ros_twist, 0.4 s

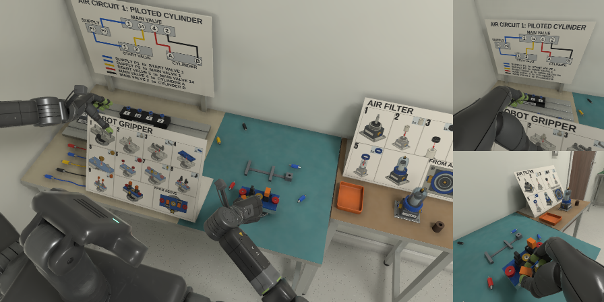R 493 -142 117, 59 33 -74, 48 -88 0, 3, tips 15 35 124, 16 60 125, 7 45 65, -10 41 58, -22 41 53. L 531 303 324, 29 -51 -81, -86 -50 0, 96, tips 15 12 123, 21 -106 124, 4 -106 125, -13 -107 122, -28 -104 102. Base. Camera -154 -277 1159, 61 18 -77, 29 -96 0

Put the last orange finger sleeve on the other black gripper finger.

right_twist: {linear: {x: 0.098, y: -0.023, z: 0.080}, angular: {x: 0.01, y: 0.00, z: -0.87}}
right_gripper: {position: 0.000}
right_thumb: {thumb_x: 0.000, thumb_y: 0.000, thumb_z: 0.000}
right_index: {index_x: 0.000, index_y: 0.000, index_z: 0.000}
right_middle: {middle_x: 0.000, middle_y: 0.000, middle_z: 0.000}
right_ring: {ring_x: 0.000, ring_y: 0.000, ring_z: 0.000}
right_little: {little_x: 0.000, little_y: 0.000, little_z: 0.000}
left_twist: {linear: {x: 0.002, y: 0.002, z: -0.002}, angular: {x: 0.00, y: 0.00, z: 0.00}}
left_gripper: {position: 0.096}
left_thumb: {thumb_x: 0.000, thumb_y: 0.000, thumb_z: 0.000}
left_index: {index_x: 0.000, index_y: 0.000, index_z: 0.000}
left_middle: {middle_x: 0.000, middle_y: 0.000, middle_z: 0.000}
left_ring: {ring_x: 0.000, ring_y: 0.000, ring_z: 0.000}
left_little: {little_x: 0.000, little_y: 0.000, little_z: 0.000}
cmd_vel: {linear: {x: 0.000, y: 0.000}, angular: {z: 0.000}}
